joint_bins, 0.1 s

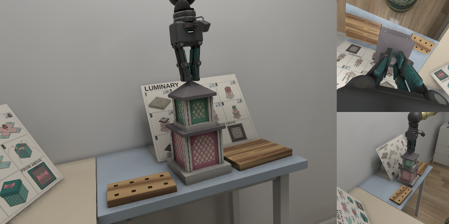R joints 136 19 65 99 132 79 66, 651 64 298, 1 0 -100, 1 100 0, 14. Torso joints 497. Camera 30 365 335, 92 -33 -20, -36 -93 -10

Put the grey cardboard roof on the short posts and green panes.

128 128 128 128 128 128 128 82 128
